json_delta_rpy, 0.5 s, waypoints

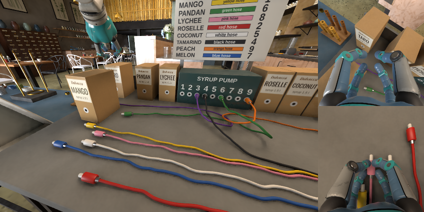R 282 -585 20, -11 -63 -77, -60 66 -46, 16, tips 0 -9 124, 11 0 123, 0 20 122, -20 0 123. L 627 225 236, 73 17 -66, 67 -38 64, 25, tips 0 19 123, 19 0 123, 0 -19 123, -20 0 124. Base. Head 4 27. Camera 168 7 249, 88 7 -46, 7 -100 0

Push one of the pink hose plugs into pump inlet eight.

{"right": {"position": {"x": -0.7, "y": 0.4, "z": 14.6}, "rotation": {"roll": 0.1, "pitch": 0.1, "yaw": 0.1}, "grip": 0.00, "thumb": {"thumb_x": 0.0, "thumb_y": 8.1, "thumb_z": -3.9}, "index": {"index_x": -8.5, "index_y": 0.0, "index_z": -4.6}, "middle": {"middle_x": 0.0, "middle_y": -9.2, "middle_z": -3.5}, "ring": {"ring_x": 9.5, "ring_y": 0.0, "ring_z": -3.0}}, "left": {"position": {"x": 0.3, "y": -0.3, "z": -0.1}, "thumb": {"thumb_x": 0.0, "thumb_y": -0.4, "thumb_z": 0.1}, "index": {"index_x": 0.0, "index_y": 0.0, "index_z": 0.1}, "middle": {"middle_x": 0.0, "middle_y": -0.2, "middle_z": 0.3}, "ring": {"ring_x": 0.1, "ring_y": 0.0, "ring_z": 0.0}}}
